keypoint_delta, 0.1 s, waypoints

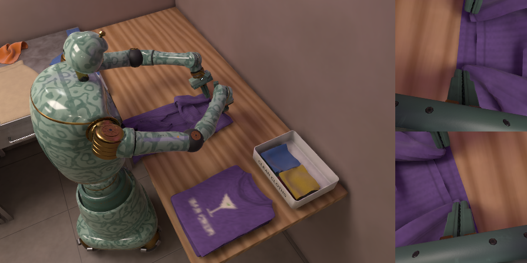R 75 1149 1110, -1 90 43, 87 -20 45, 2. L 14 1152 1215, 34 90 -26, -87 20 -45, 2. Base. Camera 1984, -3 77 64, 100 3 0

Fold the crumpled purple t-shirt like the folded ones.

R508505505494500497486503494 L505504503497500497489503493 B499499500
